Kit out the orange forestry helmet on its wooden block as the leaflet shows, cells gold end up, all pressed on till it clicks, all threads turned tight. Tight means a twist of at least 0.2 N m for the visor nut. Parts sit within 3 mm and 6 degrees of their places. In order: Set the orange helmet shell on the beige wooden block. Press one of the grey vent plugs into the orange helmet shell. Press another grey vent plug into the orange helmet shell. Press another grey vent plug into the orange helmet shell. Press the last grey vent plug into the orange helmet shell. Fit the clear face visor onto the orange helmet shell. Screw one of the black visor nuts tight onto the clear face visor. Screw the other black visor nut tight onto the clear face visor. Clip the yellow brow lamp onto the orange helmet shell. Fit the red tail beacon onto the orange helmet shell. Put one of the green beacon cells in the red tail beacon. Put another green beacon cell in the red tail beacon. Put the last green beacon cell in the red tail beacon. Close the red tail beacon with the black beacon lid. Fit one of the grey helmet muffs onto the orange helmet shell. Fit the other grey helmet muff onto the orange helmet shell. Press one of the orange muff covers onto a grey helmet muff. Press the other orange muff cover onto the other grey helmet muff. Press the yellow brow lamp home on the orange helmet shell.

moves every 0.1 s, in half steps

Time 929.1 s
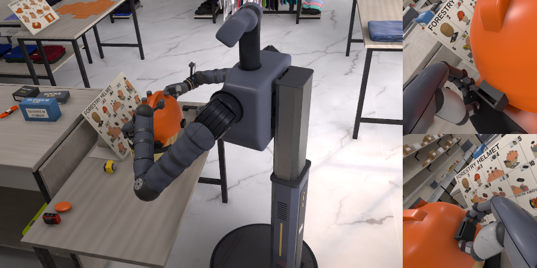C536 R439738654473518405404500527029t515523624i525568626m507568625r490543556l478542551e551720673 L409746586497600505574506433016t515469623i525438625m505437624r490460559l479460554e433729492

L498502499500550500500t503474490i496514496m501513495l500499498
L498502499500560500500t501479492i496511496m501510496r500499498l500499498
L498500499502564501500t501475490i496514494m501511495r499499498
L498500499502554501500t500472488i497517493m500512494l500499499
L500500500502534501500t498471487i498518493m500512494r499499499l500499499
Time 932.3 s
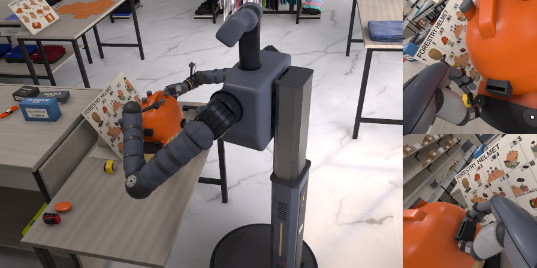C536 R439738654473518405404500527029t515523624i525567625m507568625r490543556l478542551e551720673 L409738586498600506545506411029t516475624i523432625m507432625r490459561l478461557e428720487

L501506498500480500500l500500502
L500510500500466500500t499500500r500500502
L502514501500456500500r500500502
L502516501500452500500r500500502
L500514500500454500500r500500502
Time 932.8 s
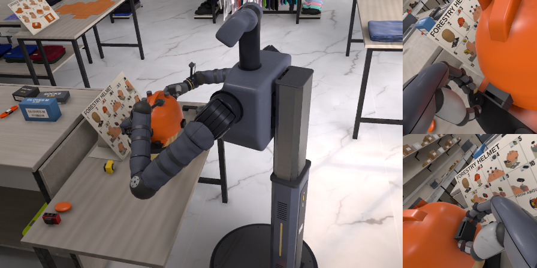C536 R439738654473518405404500527029t515523624i525567625m507568625r490543556l478542551e551720673 L409741586497600506574506433029t515475624i523431625m507431625r490460565l478461559e430725491

L501518498500466500500
L503524500499484502500t500499500m500501500
L500520500t500495500i500504500m500505500
hold
L500502500500500500500t500495500i500504500m500505500
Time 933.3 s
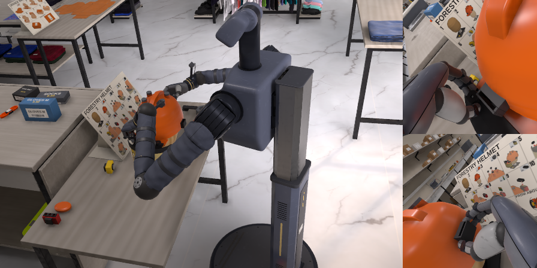C536 R439738654473518405404500527029t516523624i525567625m507568625r490543556l478542551e551720673 L409745586495600505581506442022t515471625i523434625m507436626r490460566l478461559e433728494

Lt500496500i500505500m500504500
Lt500492498i500504499m499504498
Lt502476491i499511496m499512494r500500498l501500498
Lt504463483i497518493m499518491r500500497
Lt504464482i497519493m499518491l501499497
Lt504463481i497520492m499519490r500500497
Lr500500497l500500498
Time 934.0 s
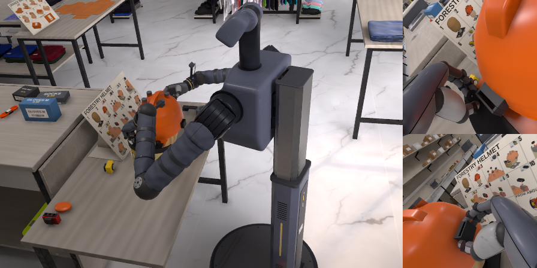C536 R439738654473518405404500527029t516523624i525567625m507568625r490543556l478542551e551720673 L409745586496600505581506442016t516467624i524436625m505437625r490460562l479460556e433729494

Lt504465482m500518491l500500498
Lt504467484i497518493m500517492r500500497l500500498
Rt505544480 L500500500500504500500t503470486i497517494m500516493l500499498
L500498500500512500500t503471487i497516494m499515493r500499497l500499498
L500498500500524500500t502473488i497515495m499514494l500499498
L500500500500538500500t501474489m499513494r500499498l500499498
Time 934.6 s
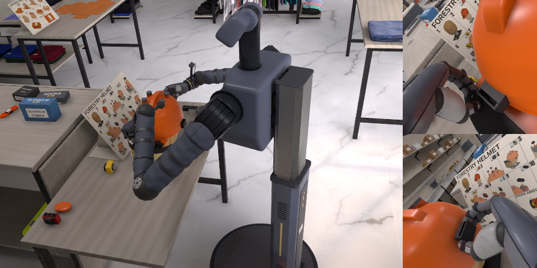C536 R439738654473518405404500527029t516523624i525567625m507568625r490543556l478542551e551720673 L409745586496600505575506435017t517468624i523435625m506438625r490459558l478459552e432727491

L500498500500538500500i498515495r500499499
L500498500502528501500
L502498501502516501500t498472488i499516494r500499499
hold
Lt499472488i498518494r499499499
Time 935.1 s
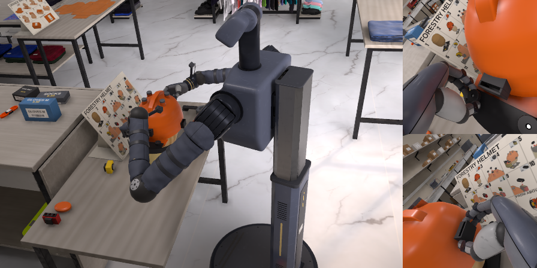C536 R439738654473518405404500527029t516523624i525567625m507568625r490543556l478542551e551720673 L408745585496600506560507420016t516468624i524434625m505440624r490458556l478458551e431724487

hold
hold
L503500502501508498500
L503500502500518500500
L503498502500524500500
L505498504500526500500e492482488
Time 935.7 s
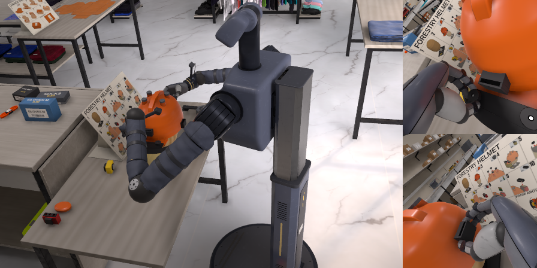C536 R439738654473518405404500527029t516523624i525567625m507568625r490543556l478542551e551720673 L408745585497600506549507413016t517468624i523434625m505441624r490457556l478458551e431723485

L505498504500520500500t499472488m501509496
hold
hold
Lt497473489m500508497
hold
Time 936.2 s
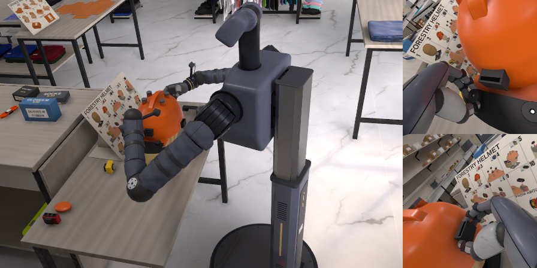C536 R439738654474518405404500527029t516523624i525567625m507567625r490543556l478542551e551720673 L408745585498600506544507411016t517468624i524434625m506441624r490457556l478458551e430721484

L506498502500510500500
L506500502500520500500t497475490i498517494m500507497
L505500504502526501500
L506498502502526501500t496476490m500506497
L508498503501520498500t500477491m500504498
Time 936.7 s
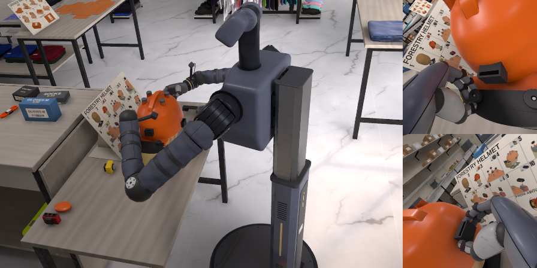C536 R439738654474518405404500527029t516523624i525567625m507568625r490543556l478542551e551720673 L408745585498600507528507404008t507463621i524436625m506444623r490457556l478458551e429719483

Lt505477492i497519494m500505498
Lt510482494m500503500
Lt511482494i498513497m500506498
Lt511488497m500505498
Lt510491498i499507498m500502499r500500501l500500501
R506498499499500502500 Lt510503501i500500499m500494501r501502503l501502503
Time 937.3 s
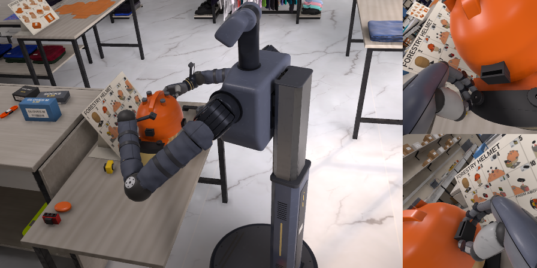C536 R439738654474518405404500526029t516524624i525568626m507568626r490543556l478542551e551720673 L408745586499600508526508404001t506458621i523439625m506446623r490458556l478458551e429719483

Lt508514503i500493500m500486502r500502506l501501505
Rt506544480m498478490 Lt508517503i500491500m500485502r500501508l500502504
Lt510518504i500492501r500501507l500501503
L507500501t510512502l500500502
Lt504504500i500499500r500500502l501500502
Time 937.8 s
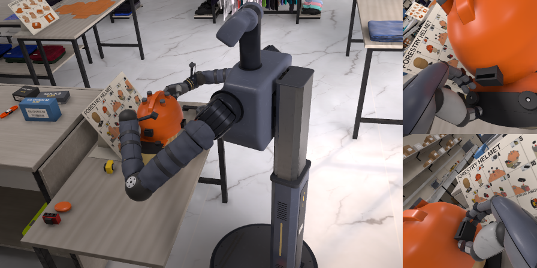C536 R440738654474517405404499527029t516523624i525567625m506568625r490543556l478542551e551720672 L409745586499600507525507403035t517480625i524430626m506430625r490460566l478460557e429719483

Lt499499500
R499502502 L498502499t498497500l500500502
Lt498497500l500500501
hold
R500500503 L499500502t499498499l501501501
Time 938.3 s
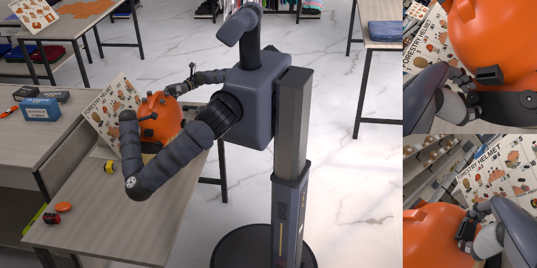C536 R439738654474517405404499527029t516523624i525567625m506568625r490543556l478542551e551720672 L409745586499600507525507404032t516477625i524430625m506430625r490460566l478460559e429719483

L499498502500494500500
L500496500500484500500t499499500
L502490501500478500500
R502500501 L502480501500476500500t500501500
L500470500500480500500
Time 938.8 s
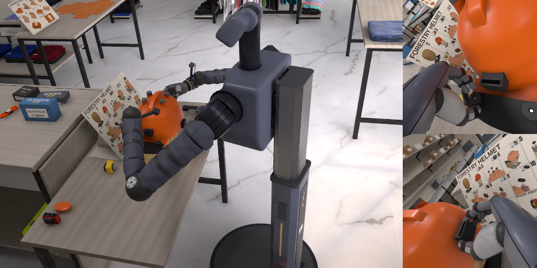C536 R439738654474517405404499527029t516523624i525567625m506568625r490543556l478542551e551720672 L409742586498600507541507409031t515476624i524430625m506430625r490460566l479461560e429720484

L500464500500488500500
L500470500
L502486501498498499500
hold
hold
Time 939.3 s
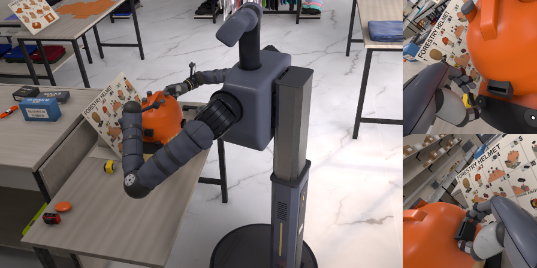C536 R439738654474517405404499527029t516523624i525567625m506568625r490543556l478542551e551720672 L409737586498600507545507411032t515476624i524430625m506430625r490460566l479461560e427718486

L496502499t500502500i500499500m500498500
L479504501499504504500t500510500i500490500m500490500
L456510501498508506500t500518500i500482500m500482500
L431524504497516510500
L411538509498524516500
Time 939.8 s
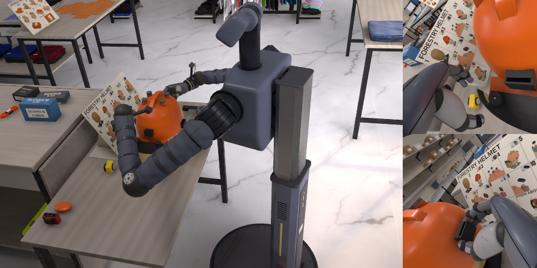C536 R439738654474517405404499527029t516523624i525567625m506568625r490543556l478542551e551720672 L397741586493600505536507407065t515493624i524413625m506413625r490460566l479461560e426717486

L409554514498530522500
L417570518496534525500
L429582525493534525500
L437588531488534524500
L447594534488530521500
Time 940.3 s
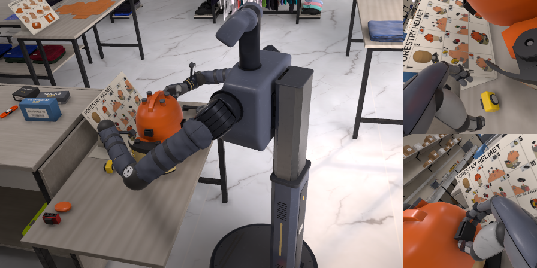C536 R439738654474517405404499527029t516523624i525567625m506568625r490543556l478542551e551720672 L376762592474596503504504400068t515495624i524412625m506412625r490460566l479461560e425719496

L455592533491526518500
L468576523494516513500
L482554513498508509500
L493530505
Ri495474489
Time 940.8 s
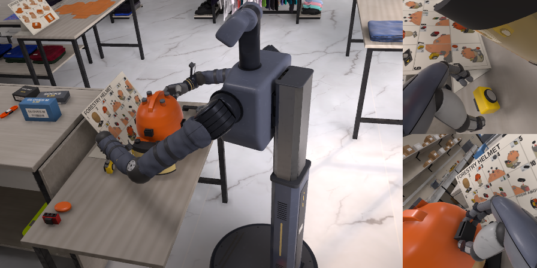C536 R439738654474517405404499527029t516523624i525567625m506568625r490543556l478542551e551720672 L369777597466594503493500400068t515495624i524412625m506412625r490460566l479461560e426722507

hold
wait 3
L499498502
hold
hold
hold
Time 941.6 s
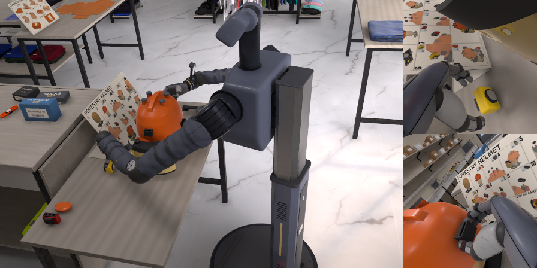C536 R439738654474517405404499527029t515523624i522568625m505568625r490543556l478542551e551720672 L369776597466594503494501400068t515495624i524412625m506412625r490460566l479461560e426722507

L499520502
L497538500
L494544501
Rt505544480i498474490 L493536502
L497520500
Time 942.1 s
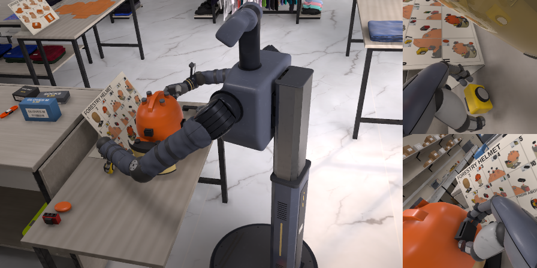C536 R439738654474517405404499527029t515523624i523568625m505568625r490543556l478542551e551720672 L368785597466594503494500400068t515495624i524412625m506412625r490460566l479461560e428724511

L500506500
hold
Lt500494500i500505500m500504500
Lt500493500i500506500m500505500
Lm500505500
Lt500495500i500505500m500505500
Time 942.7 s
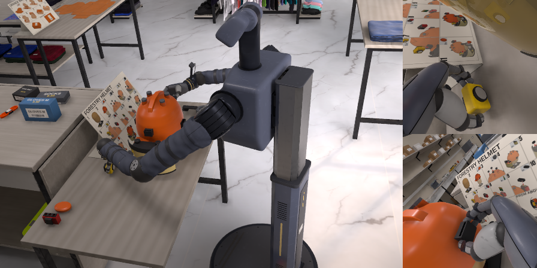C536 R439738654474517405404499527029t515523624i524567625m505568625r490543556l478542551e551720672 L368786597466594503494501400057t515489624i524417625m506416625r490460566l479461560e428724511

Lt500495500i500505500m500505500
Li500505500m500505500
Lt500501500i500499500m500501500
Lt501483498i499507499m500507498r500500498l500500499
Lt503466492i499516498m500515496r500500497l500500497
Lt505454484i498524495m499522493
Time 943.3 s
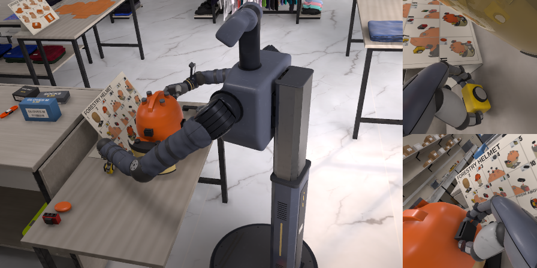C536 R439738654474517405404499527029t515523624i524567625m505568625r490543556l478542551e551720672 L368786597466594503494501400049t515485624i523421625m506421625r490460565l479461558e428724511

Lr500500497l501500497
Lt505455483i498526494m499524492r500500497l501499497
Lr500500497
Lt504455483r500500497l500500498
Lr500500497l500500498
L500496500
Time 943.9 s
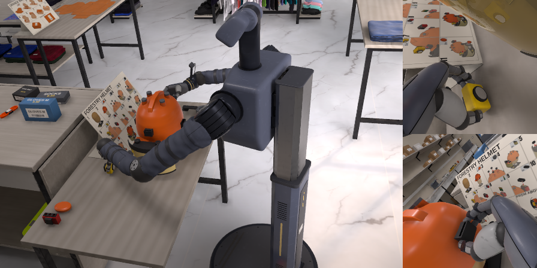C536 R439738654474517405404499527029t515523624i524567625m505568625r490543556l478542551e551720672 L368786597466594503494500400048t515484624i524421625m506421625r490460560l479460554e428724511

L503474500500502500500
L505448497500508500500t505455483r500499498l500499499
L518416487500526500500
L530392475500544500500
L535384472500556500500r499499499l500499499
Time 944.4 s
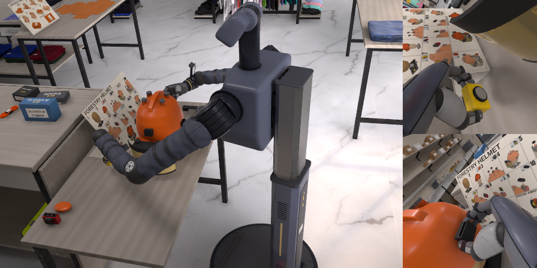C536 R439738654474517405404499527029t515523624i524567625m505568625r490543556l478542551e551720672 L371769594467594509475500403048t515484624i524421625m506421625r490459557l478459552e425719503

L537388473500564500500
L537398476500568497500e475452490
L539404477500568497500m499524493r500498499
L542410477501568498500
L547414476500570500500
